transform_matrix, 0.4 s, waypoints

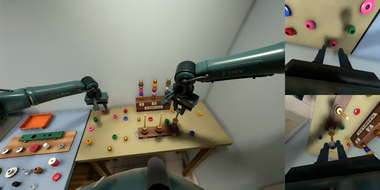R 455 -121 956, 16 -14 -98, 65 76 0, 24. L 539 306 833, 20 4 -98, -21 98 0, 38. Base. Camera 113 9 1328, 75 8 -65, 11 -99 0
right matrix: -0.745 0.647 0.163 0.455 0.632 0.763 -0.136 -0.121 -0.212 0.002 -0.977 0.956; gripper: 0.024
left matrix: -0.956 -0.213 0.201 0.539 -0.209 0.977 0.040 0.306 -0.205 -0.004 -0.979 0.833; gripper: 0.038
base: 0.000 0.000 0.000

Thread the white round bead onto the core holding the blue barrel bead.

right matrix: -0.745 0.647 0.163 0.455 0.632 0.763 -0.136 -0.121 -0.212 0.002 -0.977 0.922; gripper: 0.019
left matrix: -0.956 -0.213 0.201 0.537 -0.209 0.977 0.040 0.307 -0.204 -0.004 -0.979 0.807
